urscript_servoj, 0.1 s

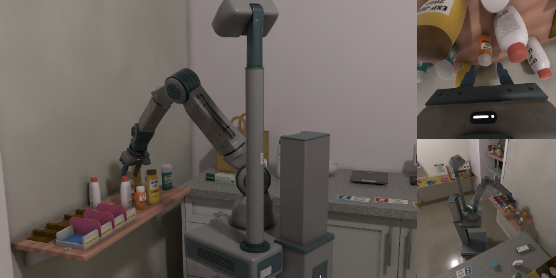R joints -44 33 -41 106 38 22 -17, 649 99 1045, 50 -2 -86, 4 100 0, 48. Torso joints 572. Base. Camera -866 1088 1501, 71 -68 -17, -69 -72 -2
servoj([-0.7617, 0.5687, -0.7233, 1.8454, 0.6613, 0.3897, -0.3000])
rq_move(144)
set_torso([0.572])
set_base([0.000, 0.000, 0.0000])

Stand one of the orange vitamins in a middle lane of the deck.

servoj([-0.7222, 0.5899, -0.6809, 1.8423, 0.6848, 0.3612, -0.3248])
